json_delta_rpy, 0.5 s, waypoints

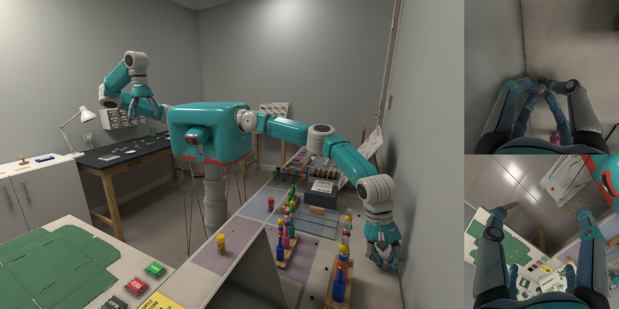R 349 -60 398, 0 0 -100, 0 100 0, 126, tips 0 -73 123, 72 0 123, 0 72 123, -72 0 123. L 312 815 21, 1 22 -97, 73 -67 -14, 20, tips 0 17 123, 17 0 123, 0 -17 123, -17 0 123. Base. Camera 935 734 496, -80 -52 -29, -53 85 -5

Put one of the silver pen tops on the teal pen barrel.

{"right": {"position": {"x": -0.5, "y": -0.1, "z": 0.2}}, "left": {"position": {"x": -0.1, "y": 1.3, "z": -7.5}, "thumb": {"thumb_x": 0.0, "thumb_y": 0.1, "thumb_z": 0.0}, "index": {"index_x": 0.3, "index_y": 0.0, "index_z": 0.1}, "middle": {"middle_x": 0.0, "middle_y": -0.2, "middle_z": 0.2}, "ring": {"ring_x": 0.3, "ring_y": 0.0, "ring_z": 0.2}}}
